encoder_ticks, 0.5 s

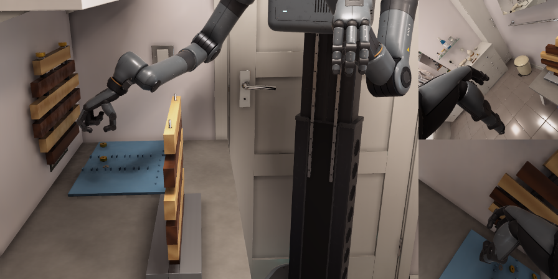R joints -6 37 -5 95 2 -64 70, 506 -502 197, 8 2 -100, 59 -81 2, 17, tips 18 23 107, 26 70 109, 6 44 75, -13 40 67. L joints 21 8 -12 128 -10 -115 30, 509 216 464, 0 0 -100, -94 -33 0, 96, tips 17 13 122, 29 -106 123, 6 -107 125, -18 -107 121. Torso joints 896. Camera 1424 490 627, -79 -51 -33, -54 84 -2
1984,2467,1990,3125,2073,1315,2842,17,18,23,107,26,70,109,6,44,75,-13,40,67,2282,2138,1914,3506,1932,737,2393,96,17,13,122,29,-106,123,6,-107,125,-18,-107,121,896

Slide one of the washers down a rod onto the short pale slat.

1898,2486,2010,3007,2068,1497,2836,17,18,23,107,26,70,109,6,44,74,-13,40,67,2282,2138,1914,3506,1932,737,2393,96,17,13,122,29,-106,123,6,-107,125,-18,-107,121,896
